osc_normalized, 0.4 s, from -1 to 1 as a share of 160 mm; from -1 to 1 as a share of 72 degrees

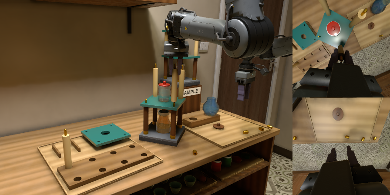R 240 -210 1001, 0 0 -100, 18 -98 0, 36. L 349 115 1132, 20 -15 -97, -61 -79 0, 22. Base. Camera -410 743 1292, 81 -52 -27, -54 -84 1

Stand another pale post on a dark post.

[0.000, 0.000, 0.000, 0.000, 0.000, 0.000, 0.24, -0.003, 0.000, -0.084, 0.000, 0.000, 0.000, 1.00, 0.000, 0.000, 0.000]
